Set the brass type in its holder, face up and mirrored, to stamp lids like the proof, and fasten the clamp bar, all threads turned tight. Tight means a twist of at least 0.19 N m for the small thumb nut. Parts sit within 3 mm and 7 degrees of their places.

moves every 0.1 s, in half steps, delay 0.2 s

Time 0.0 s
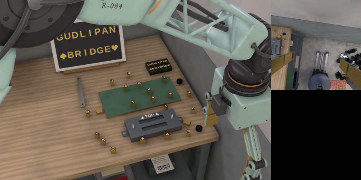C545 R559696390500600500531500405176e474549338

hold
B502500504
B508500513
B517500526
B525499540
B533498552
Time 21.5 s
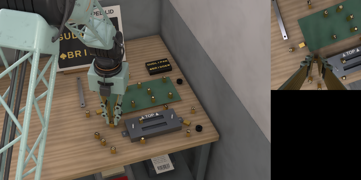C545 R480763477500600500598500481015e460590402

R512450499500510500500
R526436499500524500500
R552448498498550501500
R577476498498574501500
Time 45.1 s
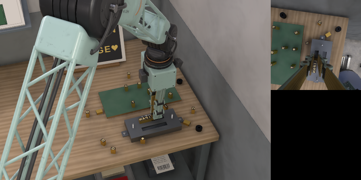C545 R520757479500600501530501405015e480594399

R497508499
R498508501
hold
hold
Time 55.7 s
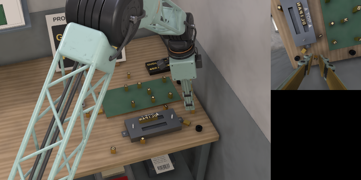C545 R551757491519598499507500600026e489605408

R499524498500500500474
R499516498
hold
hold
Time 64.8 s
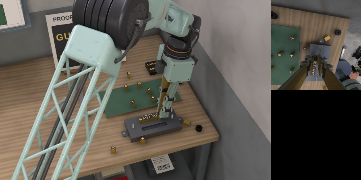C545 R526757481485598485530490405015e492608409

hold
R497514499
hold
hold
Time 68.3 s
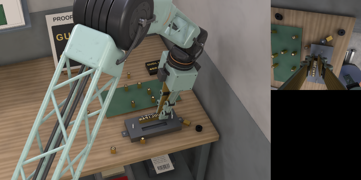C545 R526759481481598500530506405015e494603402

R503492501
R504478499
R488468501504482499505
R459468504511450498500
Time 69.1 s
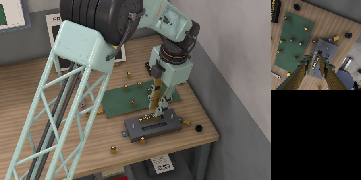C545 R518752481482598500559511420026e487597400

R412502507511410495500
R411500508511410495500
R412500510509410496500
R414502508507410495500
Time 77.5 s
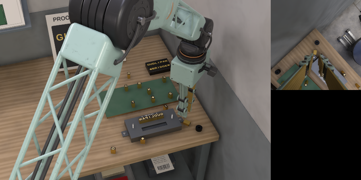C545 R545751477499600500445499416021e494599397

R500520500
hold
hold
R500502500
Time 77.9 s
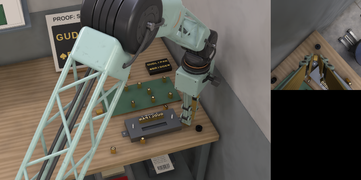C545 R549760476500600500444500417021e498603400

R500510500
R502520499
R502526499
R500524500
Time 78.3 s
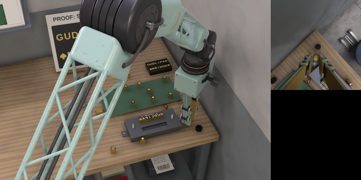C545 R549761476500600500444500417021e497603400

R499514498
hold
R500498500
hold
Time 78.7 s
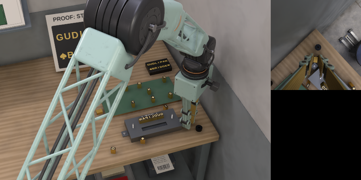C545 R549766476500600500444500417021e499605402

R501500502500500500479
hold
R500500500
hold
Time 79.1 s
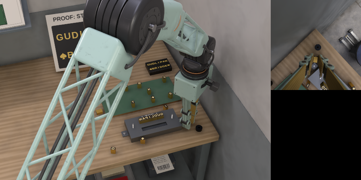C545 R549766476500600500444500417020e499605401

R500498500
R500484500
R497468499
R483444497
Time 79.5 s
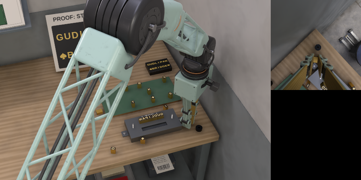C545 R549766476500600500444500417015e499605401

R461434493
R430450487
R407482481
R394500480
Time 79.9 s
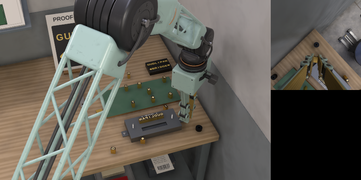C545 R545755475501600501444501417015e494598397

R393498479
R393500479
R396500479
R394500480
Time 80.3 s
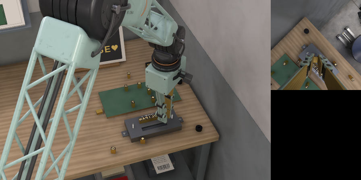C545 R524753471502600501444502417015e481589393

R394500480
R394502480
R399502480
R413506482
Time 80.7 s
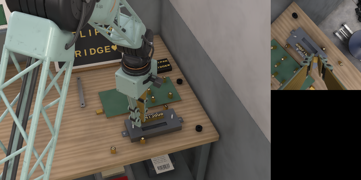C545 R501753467502600501444502417015e468584390

R432512486
R456524492
R474532498
R489536498
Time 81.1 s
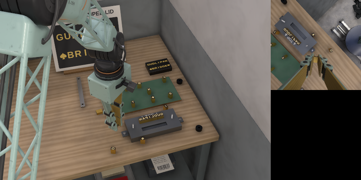C545 R482754463502600501444502417015e458580389

R496536498
R500532500
R501528502
R500518500
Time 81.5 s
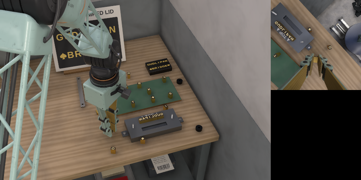C545 R479761463500600500444500417015e458583394

R500510500
R500504500
R500502500
hold
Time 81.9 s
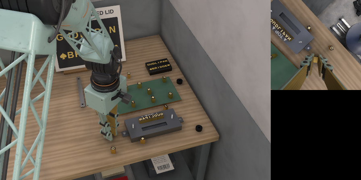C545 R479766463500600500444500417015e459586396

hold
R500500500500500500510
R500500500500500500509
hold
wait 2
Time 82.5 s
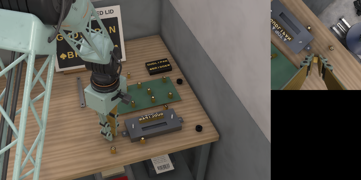C545 R479766463500600500444500417018e459586396

hold
R500494500
R500480500501500502500
R501472497505500507500
R502472496509500516500
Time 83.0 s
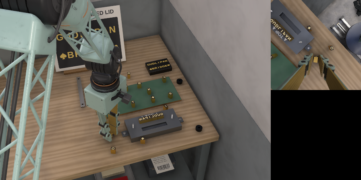C545 R479765463500600500444500417024e459585396

R503478498512500521503
R503486498514500524500
R503490498517500525500
R505494497517500525500
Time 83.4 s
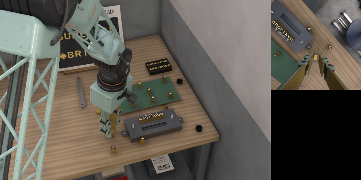C545 R479759462489599507444500417024e463582390

R503496498515500526500
R503498498516500528500
R505498497519500531500
R507498495523500533500
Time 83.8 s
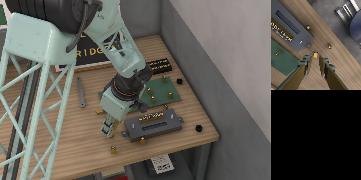C545 R480758462472594518444500417027e472582386

R505502497524500535500
R504504495522500536500
R505506497520500532500
R503508498514500524500
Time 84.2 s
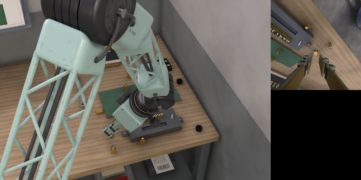C545 R480758461452582532445501417027e486586385

R502506499509500513500
hold
R499502498
hold
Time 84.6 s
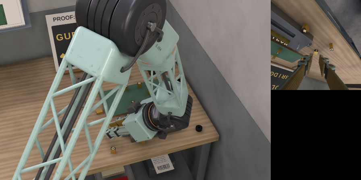C545 R481759461442571540444501417027e498593387

hold
hold
R501510502
R502522503
R502526503
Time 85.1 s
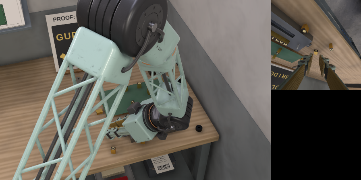C545 R481759460442571540444501417027e499593387

R501522502
R503514501
R501506502500500500473
hold
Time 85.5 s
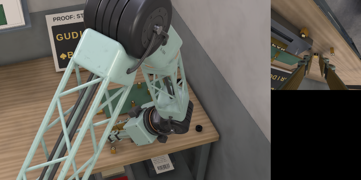C545 R481764461441571539445500417027e501597390

R500500500
hold
hold
hold
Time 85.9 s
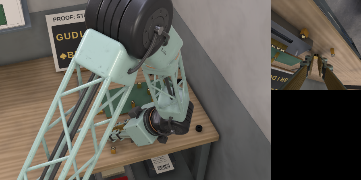C545 R482765461441571539445500417015e501597390

R500498500
R500484500497502499500
R498472501493502497500
R495472503482502488500
R493478507470504482500
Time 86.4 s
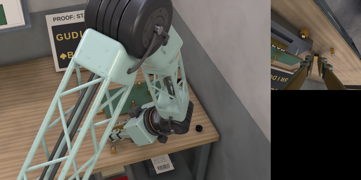C545 R482764461441571539444500417015e501596389

R493484507464506476500
R495490506464506476500
R495496506466508475500
R496496508467508477500
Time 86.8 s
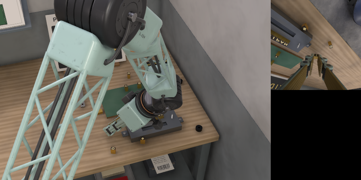C545 R481758462451583527441491420015e488588387

R493498507467508474500
R493500507466508472500
R493500507466508472500
R493500507465508471500
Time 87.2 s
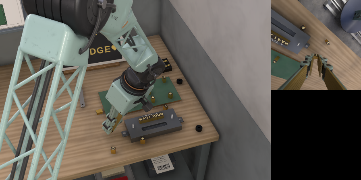C545 R479757463466594507434482427015e475586391

R493502507464510469500
R493502507465510466500
R494504509463510464500
R493502507463510464500
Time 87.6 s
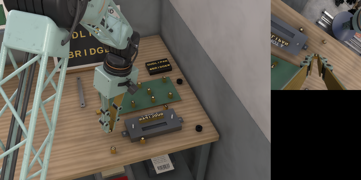C545 R478757465486598485425479437015e464589400

R493504507465508463500
R493504507467508462500
R493506507466508461500
R493508507466508461500
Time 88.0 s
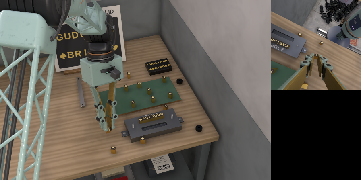C545 R477757466507592461416484448015e454600415

R493514505472506466500
R495520503477502474500
R498524501487500485500
R498528501
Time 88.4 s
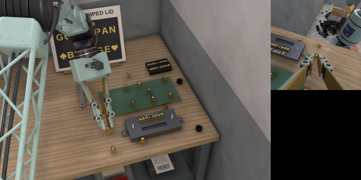C545 R475759468526576441410496456015e444615430

R501522497499500498500
R499516498
hold
R500502500
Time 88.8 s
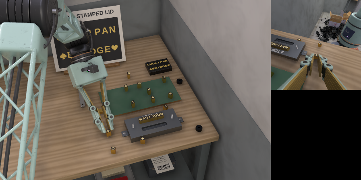C545 R475764468531570436410500456015e442623436

hold
hold
R500502500500500500510
R500500500500500500509
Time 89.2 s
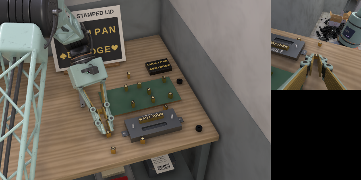C545 R475764468531571436410500456015e442624437

hold
hold
hold
hold
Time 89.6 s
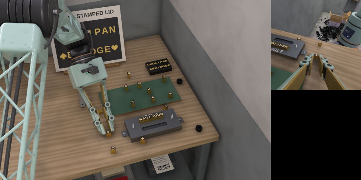C545 R475765468531570436410500456024e442624437

R498496504
R495486513
R488472525501496504500
R482456537500484517500
R482452537497468531500
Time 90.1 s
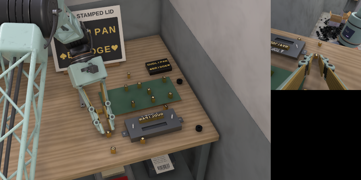C545 R474763470531570436410500456024e442624437

R489466522495454542500
R497482507495444549503
R501490497495440552500
R503492493496438551500
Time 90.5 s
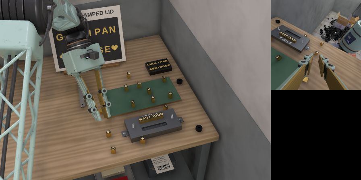C545 R471755476529576442424481438024e440618433

R503494493500438549500
R504494492500438546500
R504498492502436542500
R504500492503434539500
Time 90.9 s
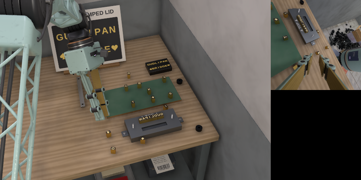C545 R471753475524584452472458414027e443608424

R505496489502434538500
R505500489502434535500
R506500488504436534500
R505500489506434530500
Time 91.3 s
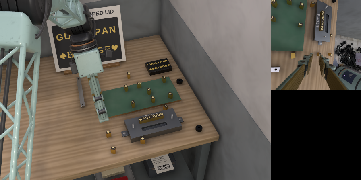C545 R472753473519591463529459414027e445599416

R506500491508434529500
R505500489508434526500
R506502488509434523500
R503502491508434522500
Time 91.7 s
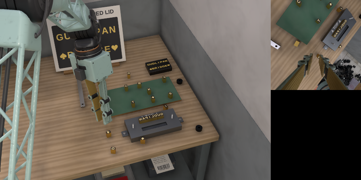C545 R473753471513596474575473439027e449592407

R505502489508434519500
R506504491510434518500
R505504489511436516500
R506508491512438514500
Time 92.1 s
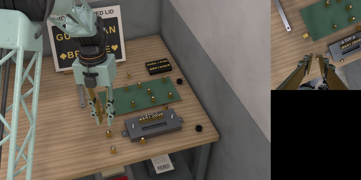C545 R474754469508599485598490482027e451587400

R505508489512440511500
R503514493510452508500
R502518496508468504500
R502512499504484502500
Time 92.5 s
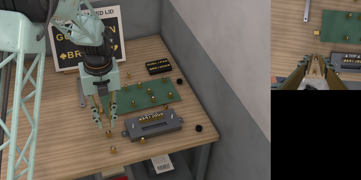C545 R475755467502600496596499529027e455583394

R501504497501494502500
hold
hold
R500508500
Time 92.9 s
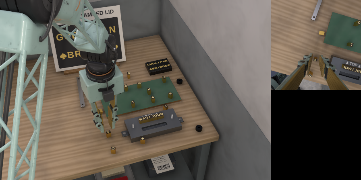C545 R476758466500600500590500543027e456583393

R500518500
R500524500
R500522500500500500473
R500514500
